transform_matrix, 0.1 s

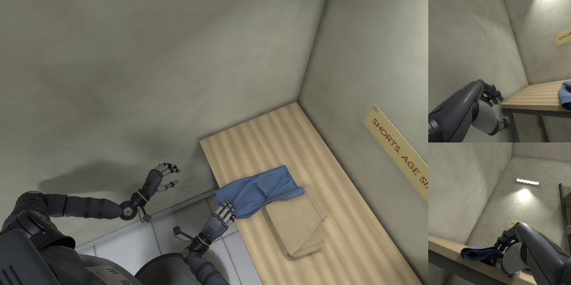R 484 -26 834, 94 3 -33, 33 -19 93, 17, tips 15 28 125, 21 60 126, 4 60 126, -12 61 122, -28 53 110. L 458 205 851, 76 -30 -57, -64 -24 -73, 36, tips 15 -21 124, 21 -72 126, 4 -72 125, -13 -73 122, -28 -75 109. Base. Camera 287 -238 1916, 32 34 -89, 60 -79 -9
right matrix: 0.037 0.325 0.945 0.484 0.982 -0.189 0.027 -0.026 0.187 0.927 -0.326 0.834; gripper: 0.017; thumb: 0.015 0.028 0.125; index: 0.021 0.060 0.126; middle: 0.004 0.060 0.126; ring: -0.012 0.061 0.122; little: -0.028 0.053 0.110
left matrix: -0.088 -0.639 0.764 0.458 -0.923 -0.237 -0.305 0.205 0.376 -0.732 -0.569 0.851; gripper: 0.036; thumb: 0.015 -0.021 0.124; index: 0.021 -0.072 0.126; middle: 0.004 -0.072 0.125; ring: -0.013 -0.073 0.122; little: -0.028 -0.075 0.109
base: 0.000 0.000 0.000

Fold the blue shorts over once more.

right matrix: 0.037 0.325 0.945 0.484 0.982 -0.188 0.026 -0.026 0.186 0.927 -0.326 0.831; gripper: 0.007; thumb: 0.015 0.034 0.125; index: 0.021 0.054 0.126; middle: 0.004 0.054 0.126; ring: -0.012 0.056 0.122; little: -0.028 0.049 0.109
left matrix: -0.088 -0.639 0.764 0.458 -0.922 -0.237 -0.305 0.205 0.376 -0.732 -0.569 0.851; index: 0.021 -0.073 0.125; middle: 0.004 -0.073 0.126
